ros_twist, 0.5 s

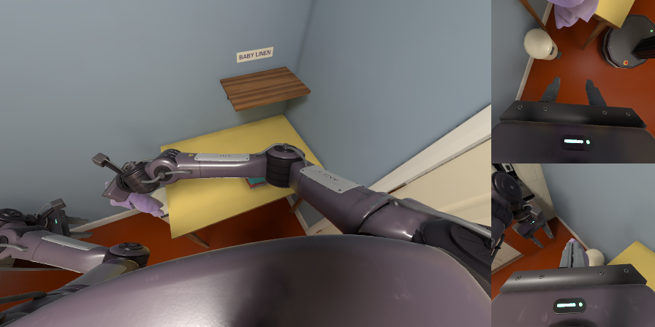R 437 372 360, 32 78 -53, 93 -38 0, 2. L 368 555 194, 13 -22 -97, -87 -50 0, 50. Base. Camera 125 -8 840, 54 -10 -83, -18 -98 0

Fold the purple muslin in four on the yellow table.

right_twist: {linear: {x: -0.001, y: 0.008, z: -0.020}, angular: {x: 0.01, y: 0.00, z: 0.02}}
right_gripper: {position: 0.001}
left_twist: {linear: {x: -0.002, y: 0.000, z: -0.002}, angular: {x: 0.01, y: 0.00, z: -0.03}}
left_gripper: {position: 0.050}
cmd_vel: {linear: {x: 0.000, y: 0.000}, angular: {z: 0.000}}
